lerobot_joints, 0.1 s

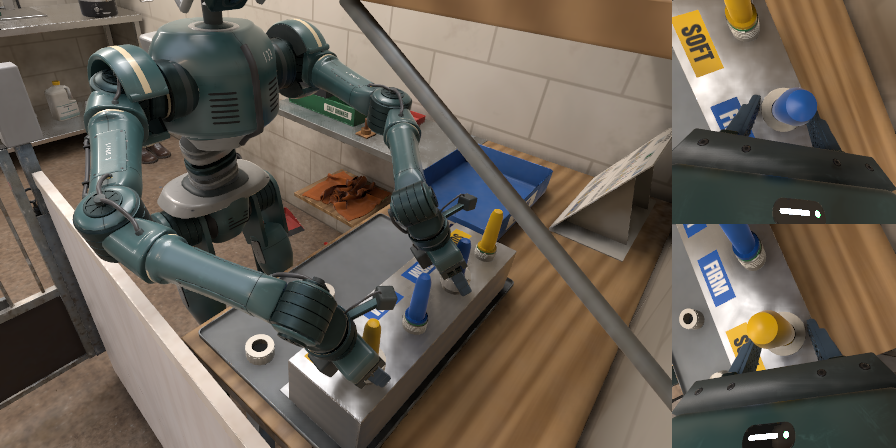R joints 75 33 -73 52 -76 73 -64, 628 -199 145, 11 53 -84, 98 -22 -1, 62. L joints 83 -4 -94 45 -125 92 106, 630 71 145, 31 45 -84, 82 -57 0, 63. Torso joints 472. Base. Camera 844 -551 690, -52 62 -58, 75 67 5
{"right_j1.pos": 74.6, "right_j2.pos": 33.0, "right_j3.pos": -72.9, "right_j4.pos": 52.3, "right_j5.pos": -75.8, "right_j6.pos": 73.4, "right_j7.pos": -64.4, "right_grip.pos": 56, "left_j1.pos": 83.0, "left_j2.pos": -3.6, "left_j3.pos": -93.7, "left_j4.pos": 45.2, "left_j5.pos": -124.6, "left_j6.pos": 91.9, "left_j7.pos": 105.9, "left_grip.pos": 58, "t1.pos": 472.0, "forward.pos": 0.0, "left.pos": 0.0, "turn_left.pos": 0.0}

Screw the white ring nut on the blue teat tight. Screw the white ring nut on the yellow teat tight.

{"right_j1.pos": 74.0, "right_j2.pos": 35.4, "right_j3.pos": -73.4, "right_j4.pos": 57.5, "right_j5.pos": -77.4, "right_j6.pos": 69.6, "right_j7.pos": -56.7, "right_grip.pos": 45, "left_j1.pos": 83.3, "left_j2.pos": -0.4, "left_j3.pos": -94.2, "left_j4.pos": 51.1, "left_j5.pos": -125.0, "left_j6.pos": 90.0, "left_j7.pos": 103.3, "left_grip.pos": 46, "t1.pos": 472.0, "forward.pos": -0.1, "left.pos": 0.2, "turn_left.pos": 0.0}
